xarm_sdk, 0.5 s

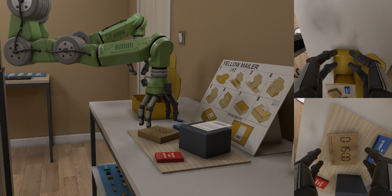R 495 -366 852, 0 1 -100, 90 43 1, 111, tips 18 -64 147, 18 64 146, -18 63 146, -18 -63 146. L 566 169 962, 0 -8 -100, 100 0 0, 28, tips 19 22 146, 18 -22 146, -18 -22 146, -18 22 147. Base. Camera 159 -1356 1123, 28 94 -18, 96 -28 0
right.set_servo_cartesian([494.9, -366.2, 851.6, 179.7, -0.2, 115.3])
right.set_gripper_position(749)
right.move_thumb(18.3, -63.6, 146.7)
right.move_index(18.4, 63.5, 146.4)
right.move_middle(-18.4, 63.3, 146.4)
right.move_ring(-18.4, -63.3, 146.4)
left.set_servo_cartesian([565.8, 169.4, 962.1, -179.9, 4.8, 89.7])
left.set_gripper_position(187)
left.move_thumb(18.9, 22.2, 146.4)
left.move_index(18.4, -21.6, 146.4)
left.move_middle(-18.4, -22.0, 146.5)
left.move_ring(-18.4, 21.9, 146.6)
base.move(0.0, 0.0, 0.0)

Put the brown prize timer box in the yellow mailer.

right.set_servo_cartesian([496.0, -365.7, 826.1, 179.7, -0.1, 115.6])
right.set_gripper_position(751)
right.move_index(18.4, 64.0, 147.1)
right.move_middle(-18.4, 63.7, 147.1)
right.move_ring(-18.4, -63.7, 147.1)
left.set_servo_cartesian([565.8, 169.9, 961.9, -179.9, 4.9, 89.7])
left.set_gripper_position(186)
left.move_thumb(18.9, 21.8, 146.4)
left.move_index(18.4, -22.1, 146.3)
left.move_middle(-18.4, -22.2, 146.5)
left.move_ring(-18.4, 21.2, 146.1)
